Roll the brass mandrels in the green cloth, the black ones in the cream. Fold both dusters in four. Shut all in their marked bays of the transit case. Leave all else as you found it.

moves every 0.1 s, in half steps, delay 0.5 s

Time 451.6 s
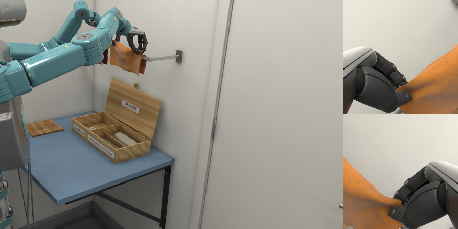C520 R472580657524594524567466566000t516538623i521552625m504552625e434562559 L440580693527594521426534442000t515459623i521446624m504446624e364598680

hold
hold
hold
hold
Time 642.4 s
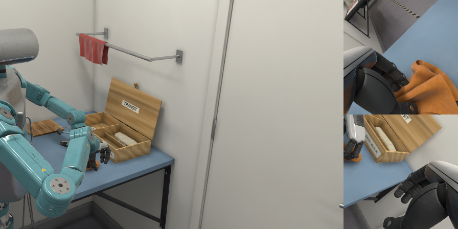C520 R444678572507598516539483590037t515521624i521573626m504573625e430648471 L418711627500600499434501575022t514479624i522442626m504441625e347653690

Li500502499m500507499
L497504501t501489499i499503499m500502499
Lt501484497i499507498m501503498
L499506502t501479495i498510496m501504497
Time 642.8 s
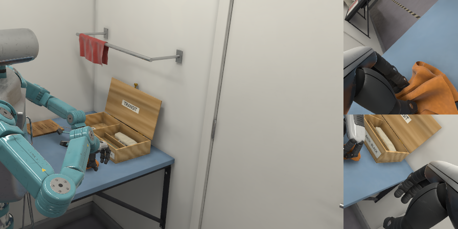C520 R444678572507598516539483590037t515521624i521573626m504573625e430648471 L418711627501600499434501575015t515477625i522447626m504445626e347653690

L500506500500500500500i499511496
hold
Lt501483496
Lm500505498
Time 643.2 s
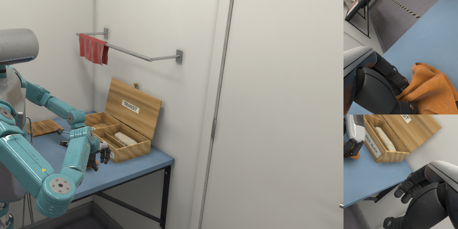C520 R444678572507598516539483590037t515521624i521573626m504573625e430648471 L418711627501600499434501575013t515478625i522449625m504450626e347653690

Lt501482496i498510496m500506498
L497504501
hold
L499506502
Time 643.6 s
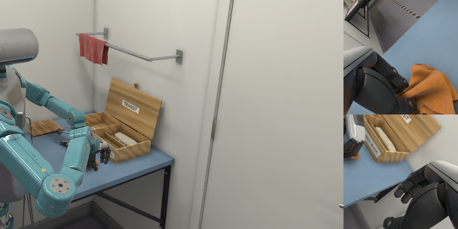C520 R444678572507598516539483590037t515521624i521573626m504573625e430648471 L418711627501600499434501575008t516474624i521451625m504449625e347653690

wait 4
L499504502
hold
hold
hold
L499506502
hold
hold
hold
L499504502
hold
hold
L499506502
hold
hold
hold
L499504502
hold
hold
L499506502
hold
hold
hold
L499488502
L499472502
L499464504502500501500t500482495
L499462504m501505497
L499460504
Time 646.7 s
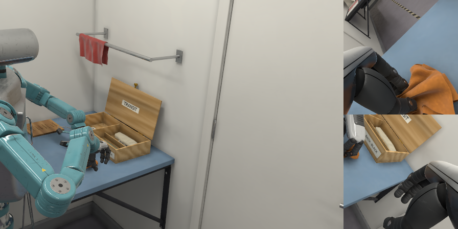C520 R444678572507598516539483590037t515521624i521573626m504573625e430648471 L418711627501600499434501575008t516474625i521451625m504450626e347653690

L497462508500498500500
L496464511500490500500
L494466517500484500500
L491466525500480500500
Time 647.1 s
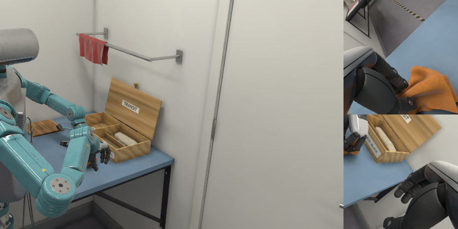C520 R444678572507598516539483590037t515521624i521573626m504573625e430648471 L418705628500600500434500575007t516473625i521451625m504451626e347651691

L489470526500480500500
L492482516500488500500
L498494506
hold
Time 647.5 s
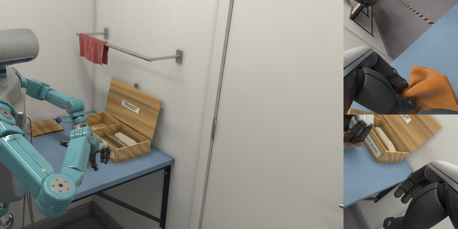C520 R444678572507598516539483590037t515521624i521573626m504573625e430648471 L417697630500600500430500571006t516473625i521451625m504451625e346647693

hold
hold
L493486521500490500500
L485472542500480500500
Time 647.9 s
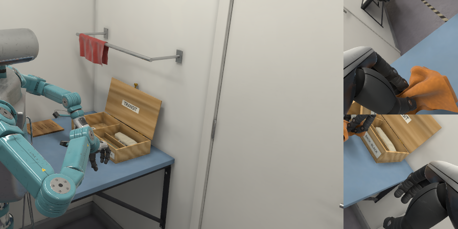C520 R444678572507598516539483590037t515521624i521573626m504573625e430647471 L415692634500600500423500563007t515473625i521451625m504451625e342642696

L480468550500476500500
L479472554499476502500
L480474557499476502500
L481476561500474500500
L481480561500474500500
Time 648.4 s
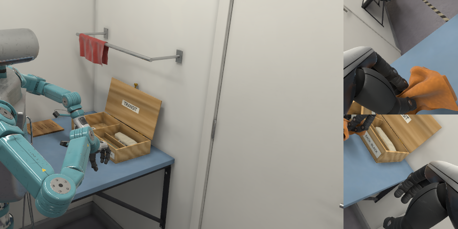C520 R444678572507598516539483590037t515521624i521573626m504573625e430648471 L415690636500600500421500561007t515473625i521451625m504451625e340640696

L483484560500474500500
L488490559500474500500
L490494558502474501500
L490494558502474501500
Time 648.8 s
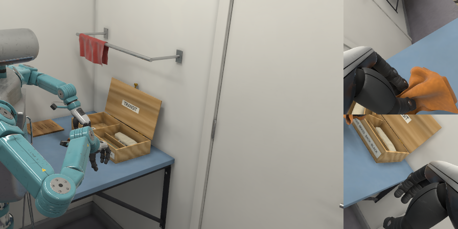C520 R444678572507598516539483590037t515521624i521573626m504573625e430648471 L411684647500600500411500546007t515473625i521451625m504451625e330628699

L491494561500474500500
L495496564500474500500
L496496566500474500500
L496496566500472500500i499510496
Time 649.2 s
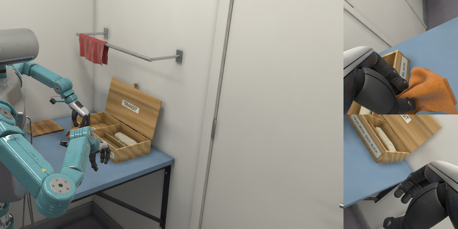C520 R444678572507598516539483590037t515521624i521573626m504573625e430648471 L407680660500600500404500528007t514473625i521452625m504450625e321615699

L498496567502472501500
L500496568502474501500
L500496568501474498500
L503498565501474498500
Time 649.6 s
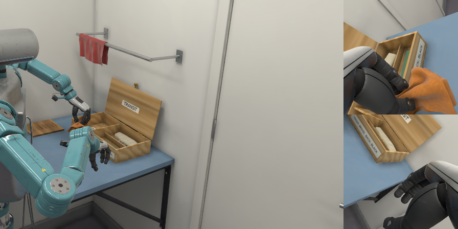C520 R444678572507598516539483590037t515521624i521573626m504573625e430648471 L405679674500600500400500508007t513473625i521452625m504450626e316608697

L505498563500476500500i499510496
L506498561500476500500
L507498560502476501500
L508498556502476501500m500507497
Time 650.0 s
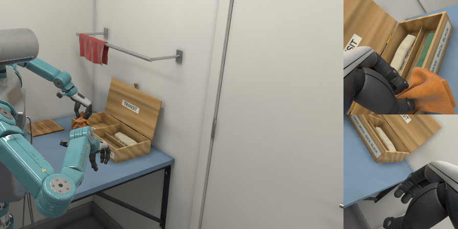C520 R444678572507598516539483590037t515521624i521573626m504573625e430648471 L405679688499600500401500488006t513473625i521452625m504450626e314604696

L511498553500476500500
L512500551500478500500
L513502547502480501500t504482496
L513506543502484501500
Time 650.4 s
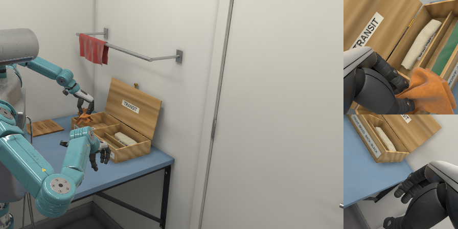C520 R444678572507598516539483590037t515521624i521573626m504573625e430648471 L405678702500600500405500470006t512473625i522452625m504450626e314604696

L515512541501486498500
L516518539501488498500t505481495m501507497
L515522537502490501500
L515522535502490501500
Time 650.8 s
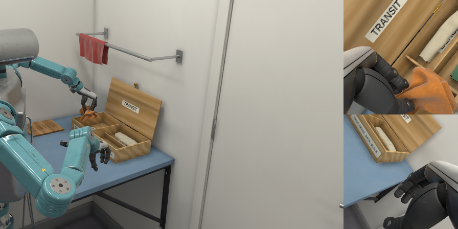C520 R444678572507598516539483590037t515521624i521573626m504573625e430648471 L408678714500600500411500454006t512473625i522452625m504450626e316608697

L516522533500490500500
L515520529500490500500
L514518526503492499500
L507510515
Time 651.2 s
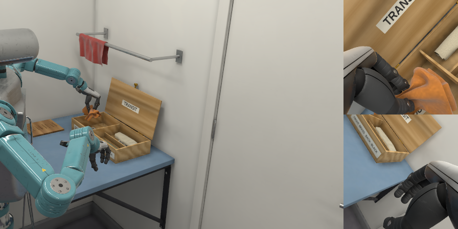C520 R444678572507598516539483590037t515521624i521573626m504573625e430648471 L411680723500600500417500444006t511473625i522453625m504450626e320614698

L502504505500498500500
hold
hold
hold
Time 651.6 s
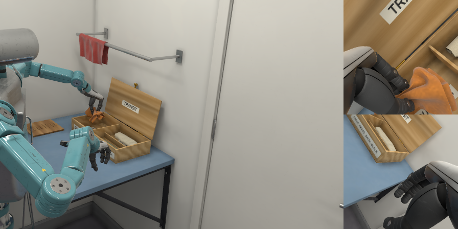C520 R444678572507598516539483590037t515521624i521573626m504573625e430648471 L414685730500600500421500438006t511473625i522453625m504450626e325622699

hold
hold
hold
L500506500
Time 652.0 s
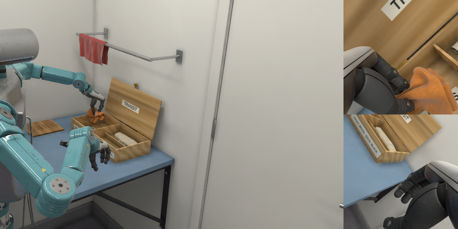C520 R444678572507598516539483590037t515521624i521573626m504573625e430648471 L415687732500600500423500437006t511473625i522453625m504450626e327624699

L500512500
L500518500
L500520500
L500522500
L500524500
L500526500
L500528500
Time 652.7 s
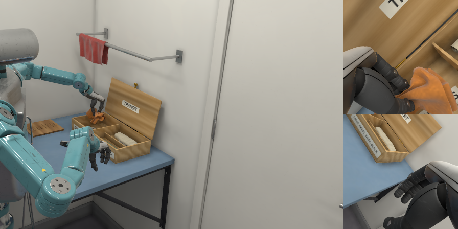C520 R444678572507598516539483590037t515521624i521573626m504573625e430648471 L415688732500600500423500437006t511473625i522453625m504450626e327624699

L500528500
L500528500
L500526500
L500526500
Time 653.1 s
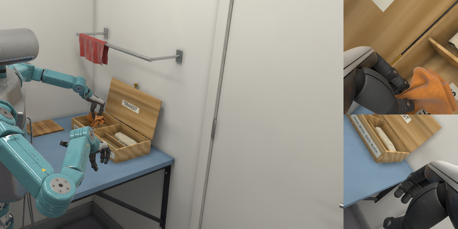C520 R444678572507598516539483590037t515521624i521573626m504573625e430648471 L415693732500600500423500437006t511473625i522453625m504450626e328626699

L500526500e506504500
L500526500
L500522500
R500500500 L500522500
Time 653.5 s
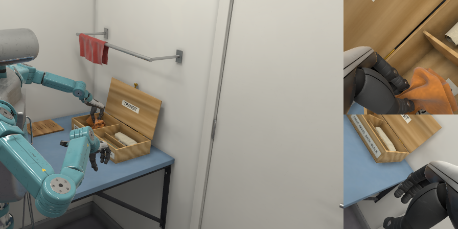C520 R444678572507598516539483590037t515521624i521573626m504573625e430648471 L415700732500600500423500437006t511473625i522453625m504450626e329629699

L500518500
L500516500
hold
hold
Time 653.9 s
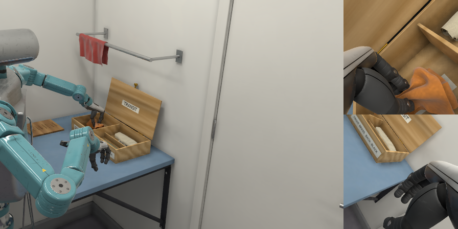C520 R444678572507598516539483590037t515521624i521573626m504573625e430648471 L415705732500600500423500437006t511473625i522453625m504450626e330630699

hold
hold
hold
hold
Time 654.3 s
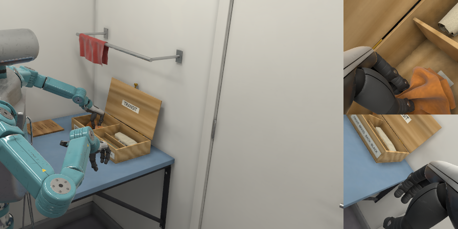C520 R444678572507598516539483590037t515521624i521573626m504573625e430648471 L415708732500600500423500437006t511473625i522453625m504450626e331632698

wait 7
Lt505485497i499504498m500503498
Lt504503501i500483504m499483502
Lt504523501i501462504m500461501
L500504500t503531499i500456501m501459499
Lt501529498i499465498
Lt500515498i498481496m501484497
Lt500505499i499490497
Li500496499
L500500500m500499500
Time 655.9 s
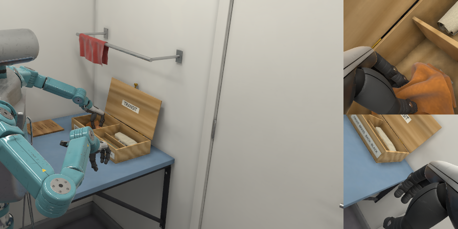C520 R444678572507598516539483590037t515521624i521573626m504573625e430648471 L415709732500600500423500437038t515483626i522432629m503426629e331633698

L500502500
L500504500
L500504500
L500504500
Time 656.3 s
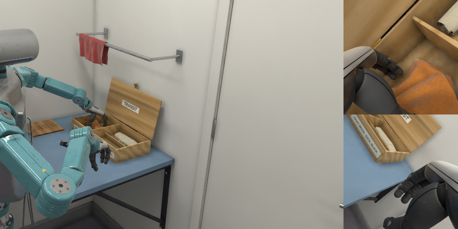C520 R444678572507598516539483590037t515521624i521573626m504573625e430648471 L415709732500600500423500437085t515504624i521404626m504403625e331633698

L500504500
L500504500
L500504500
hold
L500504500
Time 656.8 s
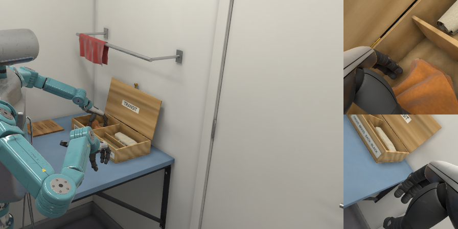C520 R444678572507598516539483590037t515521624i521573626m504573625e430648471 L415709732500600500423500437085t515504624i521403626m504403625e332633698

L500504500
L501504498
L501504498
L500506500
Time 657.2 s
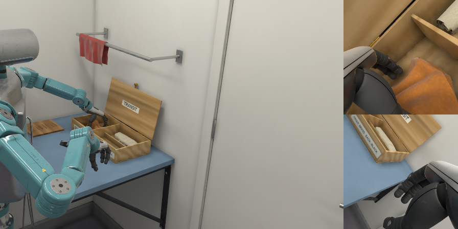C520 R444678572507598516539483590037t515521624i521573626m504573625e430648471 L415710732500600500423500436085t515504624i521403626m504403625e332634698

hold
hold
Lt500499501
L498504499
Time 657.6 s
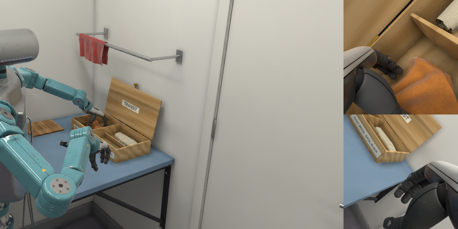C520 R444678572507598516539483590037t515521624i521573626m504573625e430648471 L415711732500600500423500436085t515504624i521403626m504403625e332634698

hold
hold
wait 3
Lt501500499
hold
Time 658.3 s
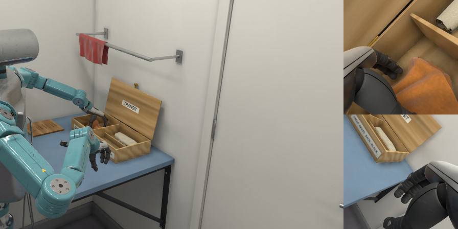C520 R444678572507598516539483590037t515521624i521573626m504573625e430648471 L415711732500600500423500437085t515503625i521403626m504403625e332634698

hold
L500504500
hold
Lm499500500
hold
L500506500
hold
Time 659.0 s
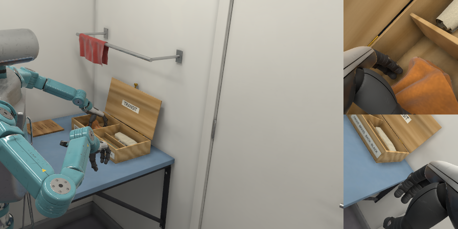C520 R444678572507598516539483590037t515521624i521573626m504573625e430648471 L415711732500600500423500437085t515503624i521403626m504403625e332634698

Lt500499501
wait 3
L498506499
L500498500
L498496499t501499500m501500501
L500490500m501500500
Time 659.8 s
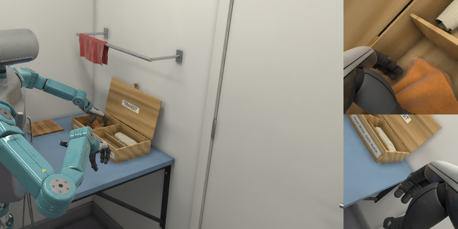C520 R444678572507598516539483590037t515521624i521573626m504573625e430648471 L415711732500600500423500437085t515504624i521403626m504403625e332634698

L500484500t500501500
L499478502
L499476502
L500482500
L500492500
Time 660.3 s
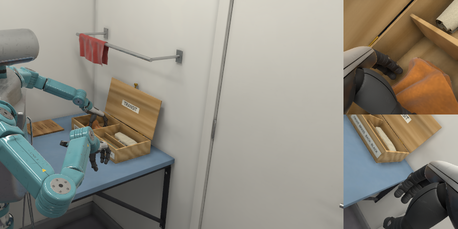C520 R444678572507598516539483590037t515521624i521573626m504573625e430648471 L415710732500600500423500437085t515503625i521403626m504403625e332634698

L500498500
hold
hold
L498490499t500496500i500505500m500506500
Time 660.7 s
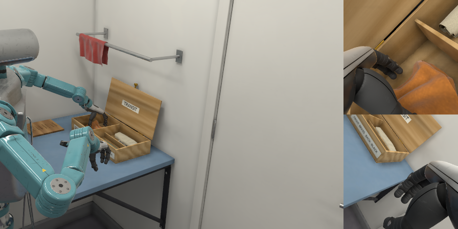C520 R444678572507598516539483590037t515521624i521573626m504573625e430648471 L415706732500600500423500436085t515504625i521403626m504403625e331631698

L498480499t500490500i500511500m500511500
L497476497t500490500i500511500m500512500
L496478494498500499500t500491500i500511500m500512500
L494480494t500491500i500510500m500510500
L491482495t500491500i500505500m500505500
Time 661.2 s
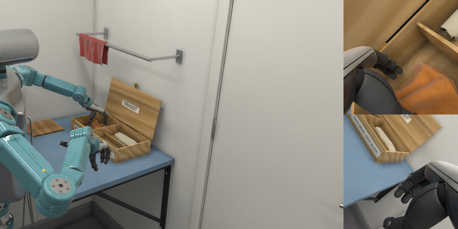C520 R444678572507598516539483590037t515521624i521573626m504573625e430648471 L415705732500600500423500437085t515504625i521403626m504403625e330631699

L493486495t500497500i500501500m499500500
L495488496t500499500i500503500m500502500
L497492497i500502500m500502500
Lt500497500
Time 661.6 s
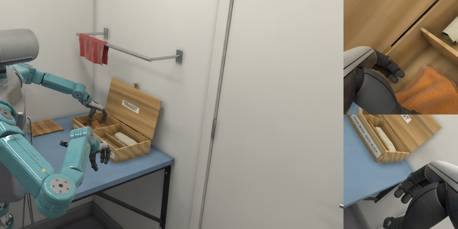C520 R444678572507598516539483590037t515521624i521573626m504573625e430648471 L414701731500600500423500436064t515494625i521415626m505415625e329628699

Li500502500
Lt500492499i500505499m500503499
Lt500499500i500501500m500501500
Li500498500m500499500
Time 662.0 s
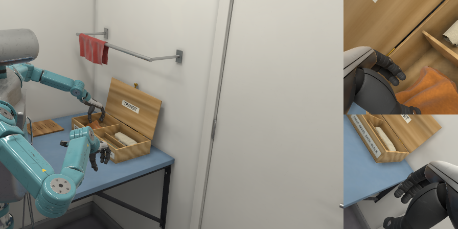C520 R444678572507598516539483590037t515521624i521573626m504573625e430648471 L413697731500600500423500436052t515488625i521420626m504420625e327625699

Lt500502500m500498501
Li500498500m500499500
hold
hold
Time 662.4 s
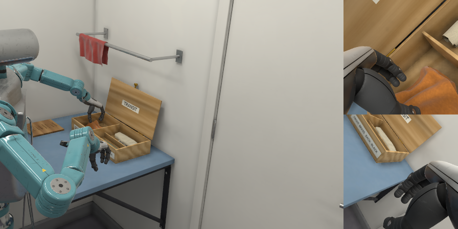C520 R444678572507598516539483590037t515521624i521573626m504573625e430648471 L413697730500600500423500436046t515484625i521424625m504423625e326625699

L502504501t500499500i500501500
L504510501t500494500i500503500m500501500
L504516501t500497500i500502500m500502500
L503518503t500497500i500502500m500501500
L503518503t500493499i500505500m500503500
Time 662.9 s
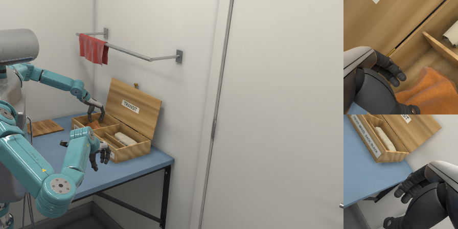C520 R444678572507598516539483590037t515521624i521573626m504573625e430648471 L413697730500600500423500436047t515484625i521422625m504422625e326625699

L503520503t500499500i500501500m499500500
L504520501t500501500i500501500m500502500
L502520501i500499500
L502520501
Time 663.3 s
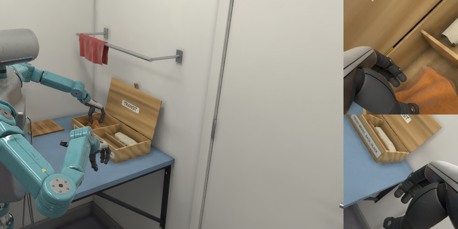C520 R444678572507598516539483590037t515521624i521573626m504573625e430648471 L413699730500600500423500436042t515481625i521424625m504424625e327626699

L500522500
L500520500
L500518500
L500516500
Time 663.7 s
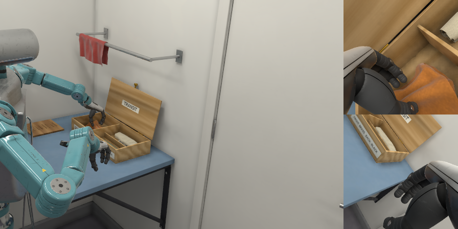C520 R444678572507598516539483590037t515521624i521573626m504573625e430648471 L414703731500600500423500436038t515479624i521426625m504425625e329629699

L500514500
hold
hold
hold
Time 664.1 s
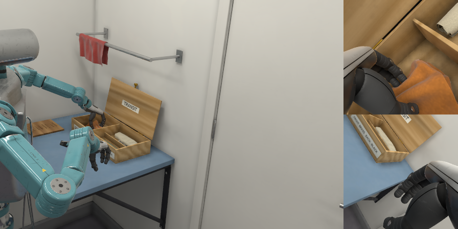C520 R444678572507598516539483590037t515521624i521573626m504573625e430648471 L414708731500600500423500436039t515480624i521426625m504426625e330631698

L500502500
hold
L500504500
Li500499500
Lm499500501
L500504500t499500500
